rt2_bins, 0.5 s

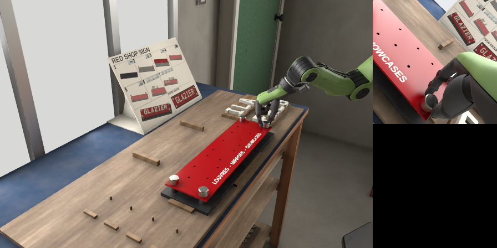R 574 -375 69, 0 0 -100, 74 -68 0, 2, tips 4 34 125, 26 58 126, 6 45 69, -10 42 62. Base. Camera 1312 390 579, -43 -78 -45, -88 48 1

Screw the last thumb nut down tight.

0 128 128 128 128 128 128 255 132 129 126 124 129 128 128 128 128 128 128 128 128 128 128
